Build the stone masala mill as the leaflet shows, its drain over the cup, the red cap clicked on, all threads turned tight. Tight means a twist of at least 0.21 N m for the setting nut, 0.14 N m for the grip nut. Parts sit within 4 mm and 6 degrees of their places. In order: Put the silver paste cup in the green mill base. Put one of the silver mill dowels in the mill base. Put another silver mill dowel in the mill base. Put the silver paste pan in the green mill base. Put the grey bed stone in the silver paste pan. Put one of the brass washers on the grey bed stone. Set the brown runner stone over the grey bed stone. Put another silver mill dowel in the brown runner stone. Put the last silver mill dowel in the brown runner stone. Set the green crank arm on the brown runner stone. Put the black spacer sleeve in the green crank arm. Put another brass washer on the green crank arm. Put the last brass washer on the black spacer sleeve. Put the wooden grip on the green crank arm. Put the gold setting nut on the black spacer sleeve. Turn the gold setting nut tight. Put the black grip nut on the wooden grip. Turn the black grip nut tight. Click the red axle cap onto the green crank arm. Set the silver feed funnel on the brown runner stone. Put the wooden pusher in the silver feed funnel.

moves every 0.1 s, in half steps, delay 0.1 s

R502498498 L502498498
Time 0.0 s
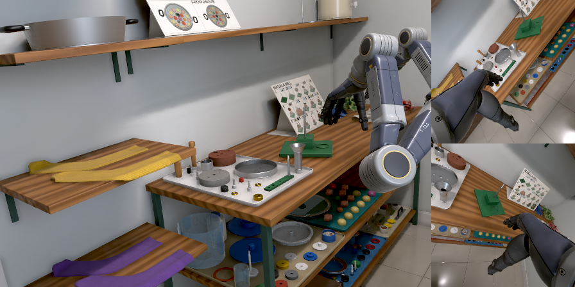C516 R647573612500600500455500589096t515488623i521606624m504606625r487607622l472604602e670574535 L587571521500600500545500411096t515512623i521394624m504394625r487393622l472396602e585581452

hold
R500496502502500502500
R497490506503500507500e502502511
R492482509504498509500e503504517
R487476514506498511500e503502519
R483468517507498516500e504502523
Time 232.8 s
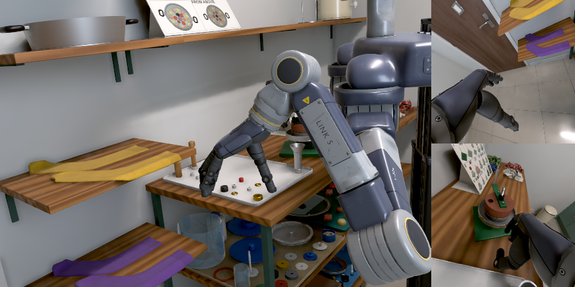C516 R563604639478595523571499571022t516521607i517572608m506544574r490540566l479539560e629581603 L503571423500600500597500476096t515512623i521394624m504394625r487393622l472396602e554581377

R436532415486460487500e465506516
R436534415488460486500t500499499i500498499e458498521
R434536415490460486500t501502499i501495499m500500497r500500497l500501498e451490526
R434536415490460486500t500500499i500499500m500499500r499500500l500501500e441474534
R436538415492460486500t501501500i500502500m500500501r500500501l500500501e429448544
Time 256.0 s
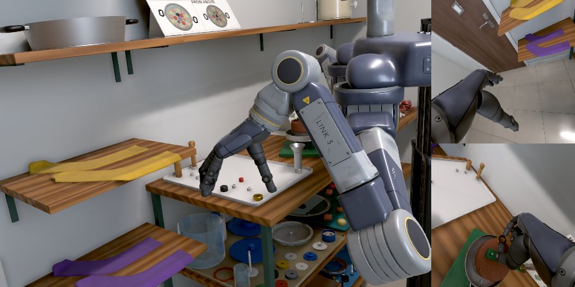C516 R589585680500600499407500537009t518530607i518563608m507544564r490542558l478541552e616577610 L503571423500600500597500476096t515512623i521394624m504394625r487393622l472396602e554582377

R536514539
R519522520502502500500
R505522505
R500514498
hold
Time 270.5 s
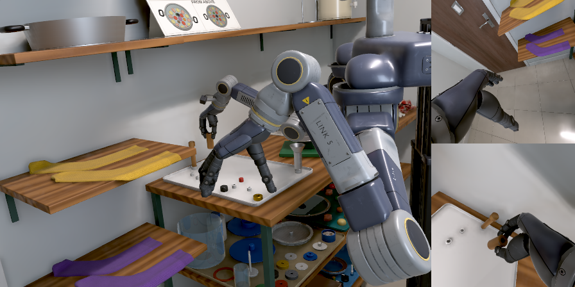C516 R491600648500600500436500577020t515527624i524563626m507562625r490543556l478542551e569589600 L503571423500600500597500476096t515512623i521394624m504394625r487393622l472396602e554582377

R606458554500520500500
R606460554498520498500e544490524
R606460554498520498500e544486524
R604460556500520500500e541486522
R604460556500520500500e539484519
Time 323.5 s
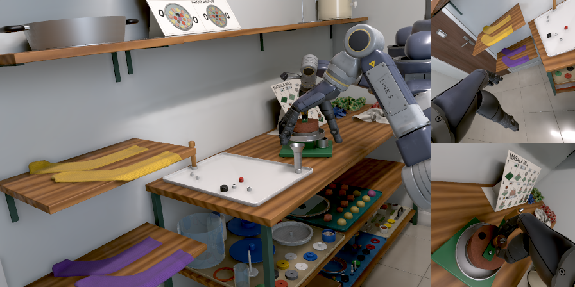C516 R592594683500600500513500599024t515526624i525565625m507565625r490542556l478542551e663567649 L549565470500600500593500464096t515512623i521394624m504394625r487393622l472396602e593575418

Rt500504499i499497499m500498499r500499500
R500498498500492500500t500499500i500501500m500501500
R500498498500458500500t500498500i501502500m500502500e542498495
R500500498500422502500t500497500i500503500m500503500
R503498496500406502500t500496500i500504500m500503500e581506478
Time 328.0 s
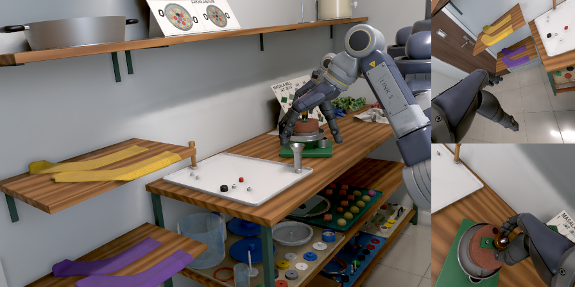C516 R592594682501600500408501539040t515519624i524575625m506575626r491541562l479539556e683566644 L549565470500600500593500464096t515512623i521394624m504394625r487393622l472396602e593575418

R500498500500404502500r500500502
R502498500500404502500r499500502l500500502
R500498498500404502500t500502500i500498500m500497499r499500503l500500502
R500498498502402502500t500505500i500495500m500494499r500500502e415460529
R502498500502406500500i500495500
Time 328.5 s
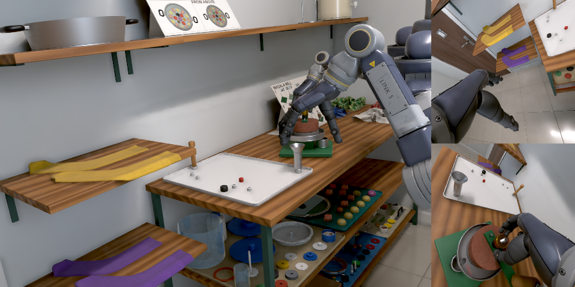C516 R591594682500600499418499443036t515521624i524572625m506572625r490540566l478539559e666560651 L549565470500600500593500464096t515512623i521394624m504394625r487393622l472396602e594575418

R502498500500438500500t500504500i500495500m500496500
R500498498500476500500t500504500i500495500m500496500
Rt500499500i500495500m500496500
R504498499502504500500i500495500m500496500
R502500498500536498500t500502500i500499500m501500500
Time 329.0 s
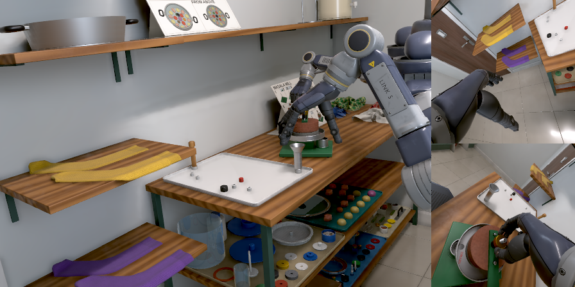C516 R591594682499600500436499423028t515523624i524566626m506566625r490541566l478539559e658556652 L549565470500600500593500464096t515512623i521394624m504394625r487393622l472396602e594575418

R502500498500574498500t501510499i499496499m500497499r500500499l501500499e576532485
R504500501500592500500t501516497i499494498m500495498r500500497l501500497
R504498499500596502500t502518495i499491497m499492497
R502498498502598500500r500500497l501500497e574524471
R500498498502598500500t504517496i498489497m500490497r500500497
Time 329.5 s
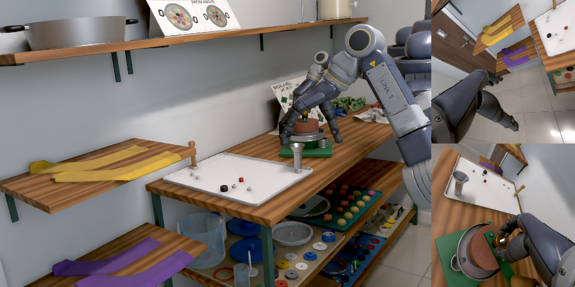C516 R592594682501600500400501494024t514526624i524566625m506566625r490540563l479539556e678565646 L549565470500600500593500464096t515512623i521394624m504394625r487393622l472396602e593575418

R500498498500596502500r500500497l500500498
R502498498500592502500r500500497l500500498e517518487
R503498496500594500500
R503498496500596498500m499490496r500501497l500501498
R501498496500596498500
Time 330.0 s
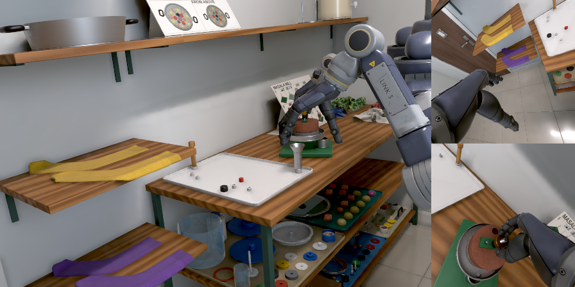C516 R592594683500600499427500568024t514526624i524566626m506566626r491540559l479539553e682567644 L549565470500600500593500464096t515512623i521394624m504394625r487393622l472396602e593575418

R501498496502598498500
R503498496502598498500r499501499l500501499e430478528
R500498498500596498500
R501498496500568498500
R501496496502530498500m500491497r500501499l500501499
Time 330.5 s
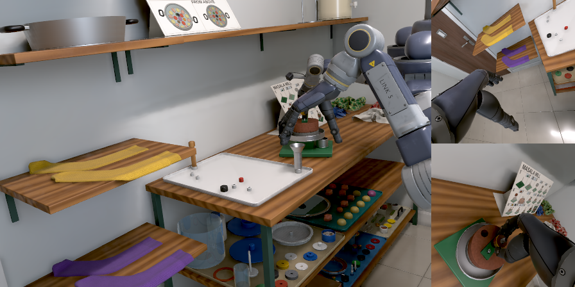C516 R591594683500600500506500600024t515526625i524566626m506565625r490542557l478541551e665565650 L549565470500600500593500464096t515512623i521394624m504394625r487393622l472396602e593575418

hold
R503498496500500500500
hold
Rt503516496i499490497m500492497
Rt501507499i499495499m500496499
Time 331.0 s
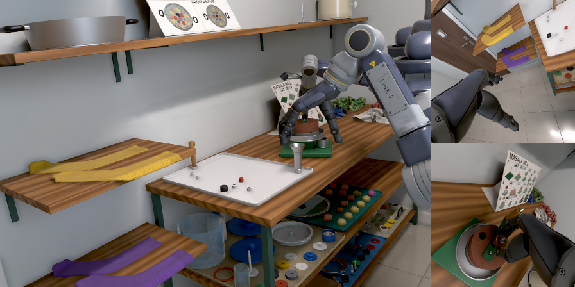C516 R592594683500600501513500599025t515526625i524566626m506566626r490543556l478542551e664565650 L549565470500600500593500464096t515512623i521394624m504394625r487393622l472396602e593575418

Rt500499500i500501500m500501500
R500498498500498500500t500498500i500502500m500502500
R500498498500496500500t500497500i500503500m500503500
R500498498500470500500t500496500i500503500m500503500e529494497
R502500498498432500500t500496500i500505500m500506500r500498502l500499501
R504498499500410500500r500498506l501498505
R504498499500402502500r500500505l500499504e573508477
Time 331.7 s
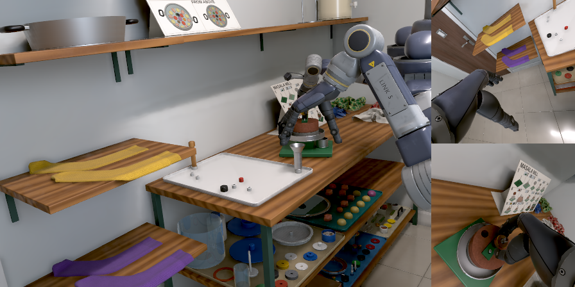C516 R591595682501600500478501598036t515521625i524572626m506572626r490541557l478541551e675565647 L549565470501600500593500464096t515512623i521394624m504394625r487393622l472396602e594575418

R502498500500402502500m500500499r500500503l501498504
R502498500500406502500r500500502l501498503
R502498500500408502500r500500502l501499503
R502498500500408502500r500500502e500500500
R502498500500406502500r500500502
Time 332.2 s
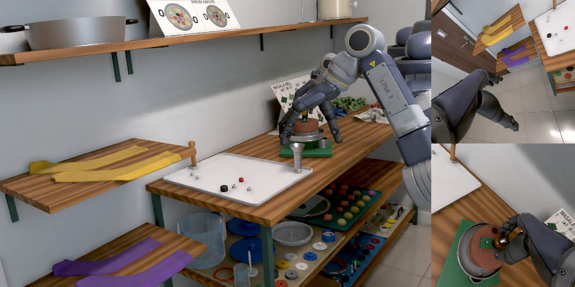C516 R592594682501600500406501535038t515520625i524574626m506573625r490541563l479539558e683566644 L549565470500600500593500464096t515512623i521394624m504394625r487393622l472396602e593575418

R502498500500404502500r500500502l500500501
R500498500500404502500l500500501e445480524
R500498498500402502500r500499501l500500501
R502498498502402502500t500506500i500493500m500496501r500499501
R502500498502402500500
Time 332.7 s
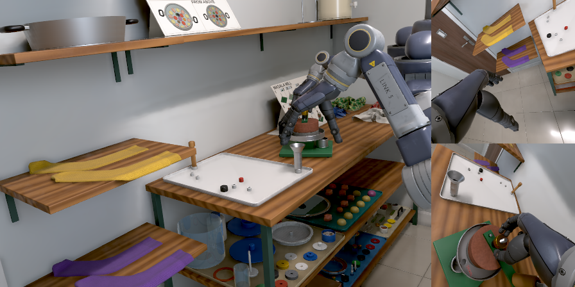C516 R592594682500600500415500447036t515521625i524572626m506572625r490540566l479539559e667561650 L549565470500600500593500464096t515512623i521394624m504394625r487393622l472396602e593575418

R500498498500426500500t500506500i500493500m500495500
R500498498500466500500t500505500i500493500m500494500
Rt500501499i500493499m500494499
Ri499498499m500494500
Rt500510498i499494498m500497499
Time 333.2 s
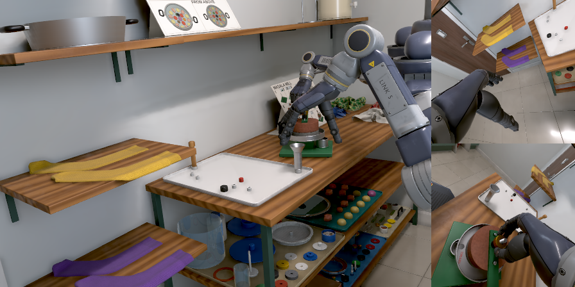C516 R591594682500600499438499421027t515523625i525564626m506565626r490540566l479539559e657556652 L549565470500600500593500464096t515512623i521394624m504394625r487393622l472396602e594575418

R502498500500504500500t502522495i498489497m500493497r500501498l500501498
R502498500500510500500t503532490i498484495m500489494r500500497l501500497e512496500
R502498498500522500500t503533488i497482494m499486493r500500497l501501497
R502498498500532500500r500500497l501501497
R500498498500536500500r500500497
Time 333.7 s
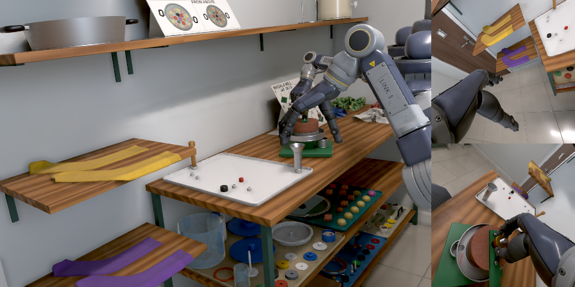C516 R592594682500600499429500430023t514526624i525563626m506565625r490540563l479540556e662558652 L549565470500600500593500464096t515512623i521394624m504394625r487393622l472396602e594575418

R500498500502536500500t505531489r500500497l500500498
R500498500502536500500
R500498500500528502500r500501497l500500498
hold
hold
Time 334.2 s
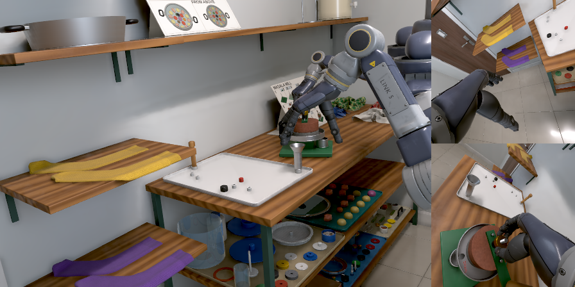C516 R592594682500600499412499453023t515526625i525563626m505565625r490541558l479540553e669562650 L549565470500600500593500464096t515512623i521394624m504394625r487393622l472396602e593575418

Rr499501498l500501499
hold
R502498500500510500500
R502498500500530500500e528504493
R502498500502542500500r500501499l500501499
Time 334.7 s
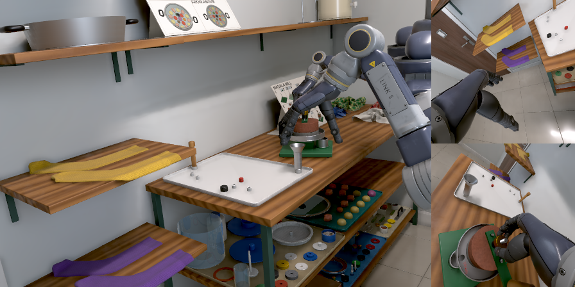C516 R591594682500600499409500459023t515526625i525563626m505565625r490542556l478541552e672563649 L549565470500600500593500464096t515512623i521394624m504394625r487393622l472396602e593575418

R502498500502546500500
R502498500500548500500
R502498500500546500500e530504489
R502498500500546500500
R502498500500546500500
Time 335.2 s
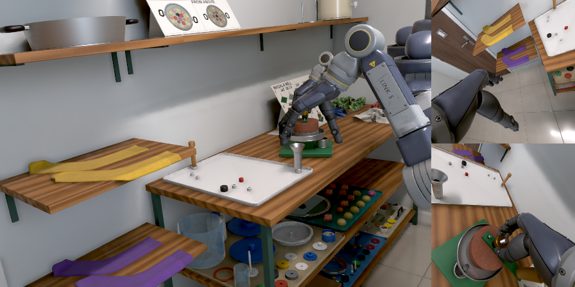C516 R591594682500600500400500501023t514526625i525562626m505565625r490543556l478542551e681565645 L549565470500600500593500464096t515512623i521394624m504394625r487393622l472396602e593575418

R502498500500546500500
R504498501500548500500
R504498501500548500500e515492497
R504498501500546500500t508531489r500501500
R504498501500546500500
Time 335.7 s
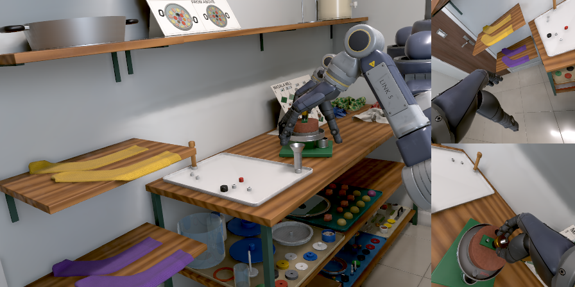C516 R591594682499600500412500548022t511527624i525562626m505566625r490543556l478542551e685565644 L549565470500600500593500464096t515512623i521394624m504394625r487393622l472396602e593575418

R504498501500548498500
R504498501500538498500
R504498501500518500500t511531489i495483494m500484494
hold
hold
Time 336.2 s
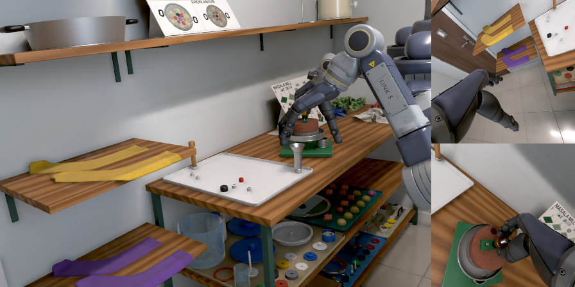C516 R591594682499600500427499568022t512527624i524562626m505566625r490543556l478542551e684565644 L549565470500600500593500464096t515512623i521394624m504394625r487393622l472396602e593575418

Rt506516496i498491497m500492497
R504498501t499500500i501499500m500500499
Rt499499500i501501500m500501500
Rt499498500i500502500m500503500
Rt500497499i500503499m500504500
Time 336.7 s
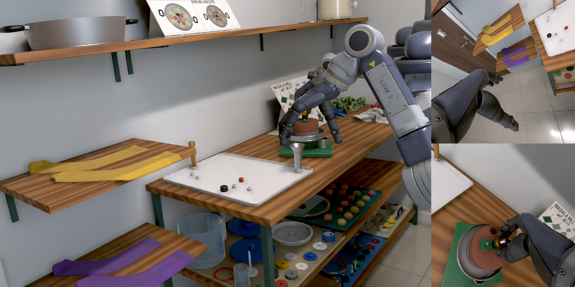C516 R591594682499600500427499568026t511525625i525565626m505567625r490543556l478542551e684564644 L549565470500600500593500464096t515512623i521394624m504394625r487393622l472396602e593575418

Rt501493500i500509499m500507500r500499502l500499501
Rt502495500i500510499m501504500r500496504l501497503
Rt503498500i499506500r500499505l500499504
Ri499501500r500499503l500499503
Ri499499500r500500502l501499505
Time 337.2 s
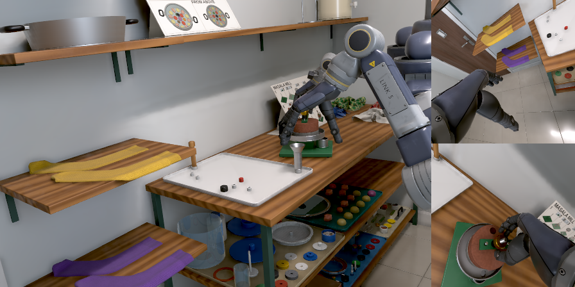C516 R592594682500600500427500568039t514519624i525575625m506573626r490541561l478540555e684564644 L549565470500600500593500464096t515512623i521394624m504394625r487393622l472396602e593575418

Rt501501500i499499500r500500502
Rr500500502l501500504
Rr500500502l500500502
Rr500500502
Rr500500502
Rr500500502
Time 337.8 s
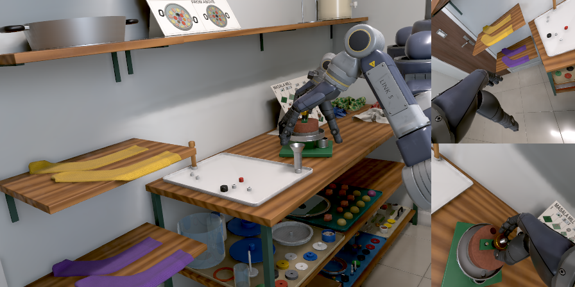C516 R591594682500600500427500568038t515520624i524574625m506573626r490541566l479539560e684564644 L549565470500600500593500464096t515512623i521394624m504394625r487393622l472396602e593575418

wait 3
Rt500505500i500495500m500495500
hold
Rt500504500i500495500m500495500
Rt500504500i500495500m500495500
Rt500499500i500495500m500494500
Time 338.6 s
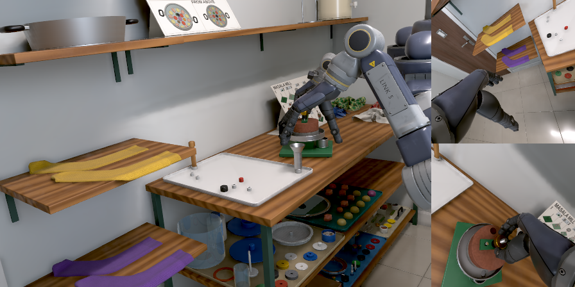C516 R591594682500600500427500568027t515525624i524567626m506568626r490541566l479539560e684564644 L549565470500600500593500464096t515512623i521394624m504394625r487393622l472396602e593575418

R502500498500502500500i500494500m500500499
R502500498t501511498i499495499m500495498r500500499l500500499
R502500498500502500500t502523494i498491497m500490496r500500497l501500497
R502498498500510500500t502526492i498488496m500487495
R502498498500524500500t502520494i499490496m500490496r500500497l501501497
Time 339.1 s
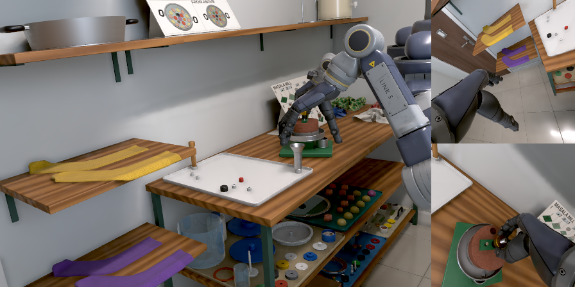C516 R591594682500600500429500570024t515526624i524565626m506566625r490541564l479539558e684565645 L549565470500600500593500464096t515512623i521394624m504394625r487393622l472396602e593575418

R502498498500534500500t503522493i498489496m499488495r500500497l501501497e488490508
R502498498500540500500t505525492i498488496m499486495
R504498501502540498500t507528490i498487496m499484494r500500497l500500498
R504498501500538498500l500500498
R504498501500530500500m499484493r500501497l500500498
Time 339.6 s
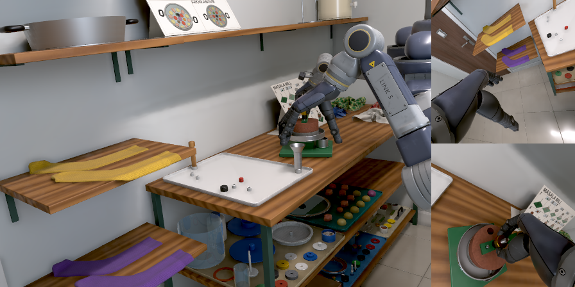C516 R591594682500600500458500591023t512527624i525564625m506567626r490540559l479540554e679563647 L549565470500600500593500464096t515512623i521394624m504394625r487393622l472396602e593575418

R504498501500516500500t508527490l500501498
hold
Rt509527490r499501499
hold
Rt505514496i498493498m500492497
Rt499500500i500499500m500499500r501499500
Rt500499500i500501500m500501500
Rt500498500i500503500m500503500
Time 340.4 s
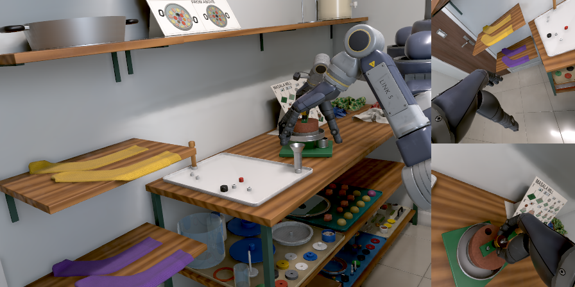C516 R591594682500600500464500593025t511525624i525565625m506567626r490541557l479541552e677563647 L549565470500600500593500464096t515512623i521394624m504394625r487393622l472396602e593575418

Rt500497500i500504500m500504500
Rt501494500i499507500m500506500r500500502l500499502
Rt502496500m500504500r499499504l501498503
Rt503498500l500499505
Ri499501500r500500506
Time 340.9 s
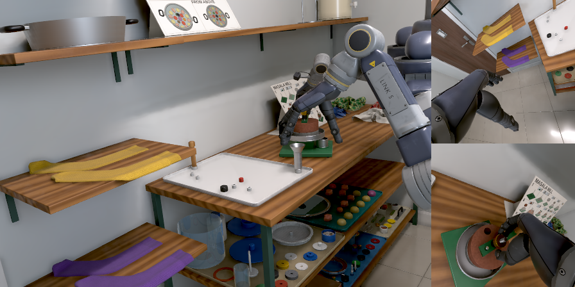C516 R592594683500600500465500594038t513520624i525573626m506574626r490540560l479539554e677563647 L549565470500600500593500464096t515512623i521394624m504394625r487393622l472396602e593575418

Rr500500504l500500502
Rr500501503l500500502
Rr500500502
Rl500500502
hold
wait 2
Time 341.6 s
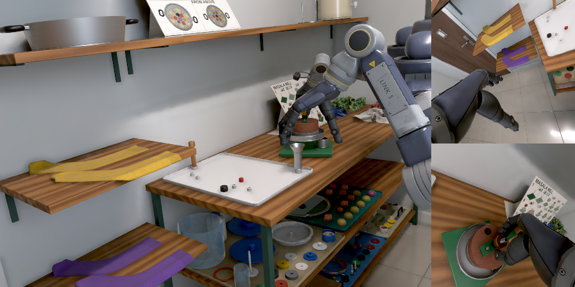C516 R592594682500600500465500593038t515520624i524573626m506574626r490540566l478539559e677563647 L549565470500600500593500464096t515512623i521394624m504394625r487393622l472396602e593575418

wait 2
Rt500504501i500495500m500495500
Rm500494500
R500498498500498500500t500505500i500494500m500494500
Rt500506500i500494500m500494500
R502498498500502500500t500506500i500494500m500499500
Rt501506498i500497499m500497498
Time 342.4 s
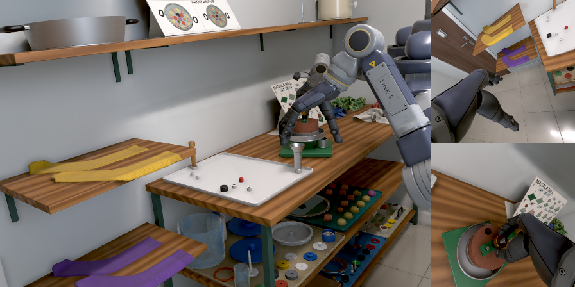C516 R591594682500600500465500594027t515525625i524566626m506568626r490540566l478539559e677563648 L549565470500600500593500464096t515512623i521394624m504394625r487393622l472396602e593575418

Rt502517495i499492497m500491496r500500498l501500498
R502500498500502500500t503527490i498487495m500486494r500500497
R502498498500506500500t503529489i497485495m499485494l501501497
R502498498502518500500t501521493i498489497m499489496r500500497
R502498500502530500500t501519494i498490497r500500497l500500498e480492509
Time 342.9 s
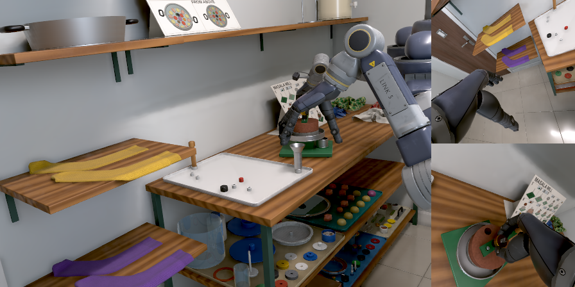C516 R591594682500600501474499597024t514527624i524565625m506567625r490540562l479540556e675563648 L549565470500600500593500464096t515512623i521394624m504394625r487393622l472396602e593575418

R502498500500536500500t503522493i498489497m500488496r500500497l500500498
R504498499500538500500t505525491i498488496m500486494r500500497l500500498
R504498499500540500500t507528490i498487496m499484494l500501498
R504498499500538500500r500501497l500501498
R504498499500522500500t509527490l500501498
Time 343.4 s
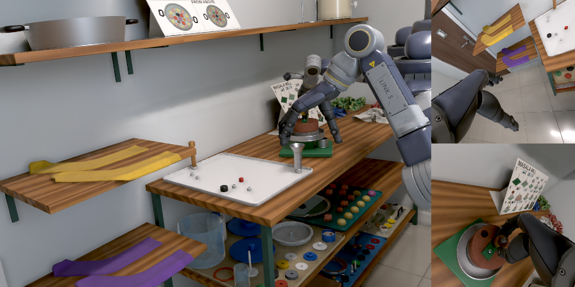C516 R591594682500600501507499600022t509528623i525564625m506566625r491541558l479541552e667562650 L549565470501600500593500464096t515512623i521394624m504394625r487393622l472396602e594575418

R504498499t511527491
Rr499501499l500501499
R504498499500502500500
Rt512527490i497487496r499502499
hold
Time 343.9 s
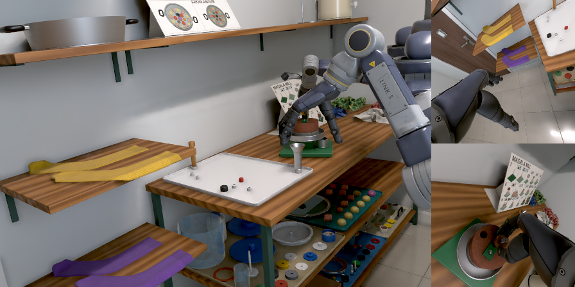C516 R591594682499600501509499600022t510528624i525564625m505566625r490542556l478542551e666563650 L549565470500600500593500464096t515512623i521394624m504394625r487393622l472396602e594575418

Rt509521494i497490497m500488496
Rt502507499i499496499m500496499r500499500
Rt499499500i500501500m500501500
Rt499498500i500502500m500502500
R502498498498492500500t500497500i500503500m500503500e506492501
R502498498498460500500t500497500i500503500m500504500e538496495
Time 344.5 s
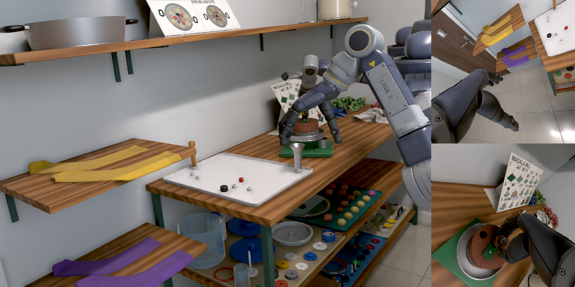C516 R591594682500600500507500600028t510525624i525568625m506569626r490542556l478542551e667562650 L549565470500600500593500464096t515512623i521394624m504394625r487393622l472396602e594575418

R502500498500428500500t502494500i499507500m500505500r500498503l501498503
R502500498500414500500t503496500i499505500r500499506l500499502e573510479
R502498500500410502500t504498500m501501499l500498505
R500498500500410502500r500500503l500499504e553504479
R500498498502410502500t502505500i499496500m501495500r500500505l501499505
